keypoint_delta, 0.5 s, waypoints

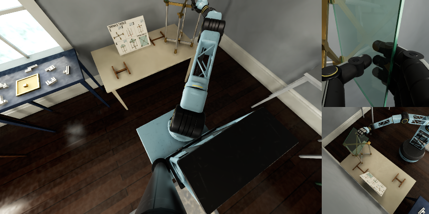R 278 438 1260, -46 -25 85, 13 -97 -21, 0, tips 0 -19 172, 30 3 177, 0 4 176, -30 5 177. Base. Camera 1615, 0 91 41, 100 0 0

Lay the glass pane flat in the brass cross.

R493513505501502501499510503t500514497i500481489m500481488r500481488 B500500500
